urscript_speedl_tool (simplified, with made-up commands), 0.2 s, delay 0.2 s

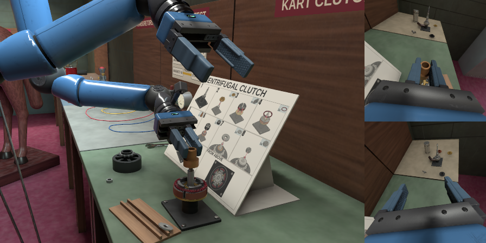R 67 42 492, 58 54 -60, -72 0 -69, 90. L 23 237 664, 39 34 -86, -91 0 -41, 23. Base. Camera 1234, 0 25 97, 100 -2 0

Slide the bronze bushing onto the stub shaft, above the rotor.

right: speedl(in_tool([0.000, 0.000, 0.000, 0.00, 0.00, 0.00]), a=5)
right: rq_move(11)
left: speedl(in_tool([-0.019, 0.001, 0.006, 0.00, 0.00, 0.00]), a=5)
left: rq_move(202)
set_base([0.000, 0.000, 0.00])
